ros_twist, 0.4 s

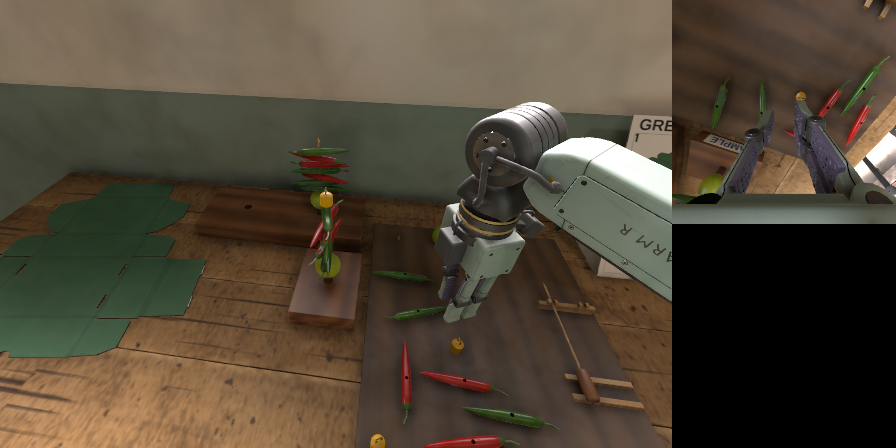R 557 -115 963, 0 0 -100, -91 -40 0, 26. Base. Camera 240 12 1357, 75 11 -65, 15 -99 0

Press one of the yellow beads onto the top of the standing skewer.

twist: {linear: {x: -0.052, y: -0.046, z: -0.071}, angular: {x: 0.00, y: 0.00, z: 0.02}}
gripper: {position: 0.026}
cmd_vel: {linear: {x: 0.000, y: 0.000}, angular: {z: 0.000}}
